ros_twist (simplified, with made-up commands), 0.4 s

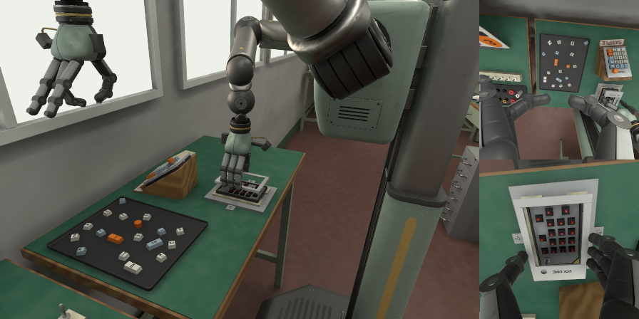R 341 25 64, 0 1 -100, 1 100 1, 95, tips 0 -60 144, 23 53 146, 0 53 146, -23 52 146. L 540 338 332, 0 0 -100, 0 -100 0, 25, tips 0 22 129, 23 -101 131, 0 -20 130, -23 -103 129. Base. Camera 51 759 479, 33 -85 -41, -93 -38 3

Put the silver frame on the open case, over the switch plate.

right_twist: {linear: {x: 0.000, y: 0.001, z: -0.014}, angular: {x: -0.06, y: 0.03, z: 0.02}}
right_gripper: {position: 0.080}
right_thumb: {thumb_x: 0.000, thumb_y: 0.000, thumb_z: 0.000}
right_index: {index_x: 0.000, index_y: 0.000, index_z: 0.000}
right_middle: {middle_x: 0.000, middle_y: 0.000, middle_z: 0.000}
right_ring: {ring_x: 0.000, ring_y: 0.000, ring_z: 0.000}
left_twist: {linear: {x: 0.000, y: 0.000, z: 0.000}, angular: {x: 0.00, y: 0.00, z: 0.00}}
left_gripper: {position: 0.024}
left_thumb: {thumb_x: 0.000, thumb_y: 0.000, thumb_z: 0.000}
left_index: {index_x: 0.000, index_y: 0.000, index_z: 0.000}
left_middle: {middle_x: 0.000, middle_y: 0.000, middle_z: 0.000}
left_ring: {ring_x: 0.000, ring_y: 0.000, ring_z: 0.000}
cmd_vel: {linear: {x: 0.000, y: 0.000}, angular: {z: 0.000}}
